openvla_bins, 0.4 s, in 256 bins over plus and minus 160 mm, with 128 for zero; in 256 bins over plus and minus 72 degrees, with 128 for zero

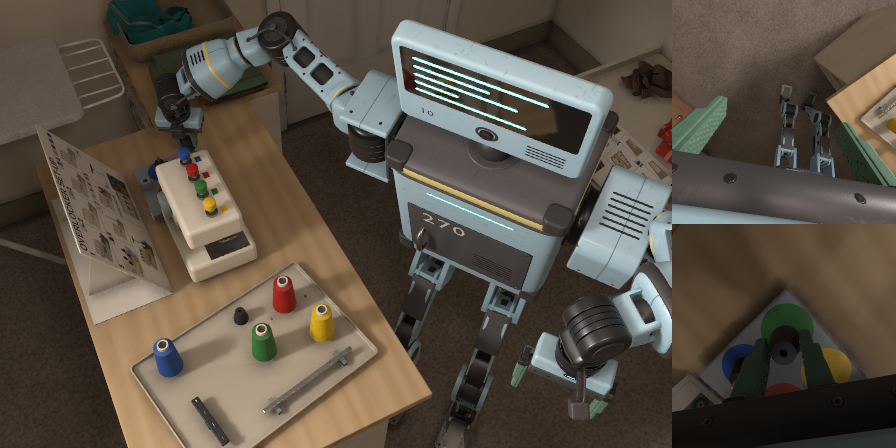R -393 -220 1841, 0 44 90, 100 5 -3, 30. L 342 267 1093, -2 61 79, -90 -36 25, 110. Base. Camera 1430, 1 -61 -79

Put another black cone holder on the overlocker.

128 129 130 128 128 128 56 128 128 128 128 128 128 255 128 128 128
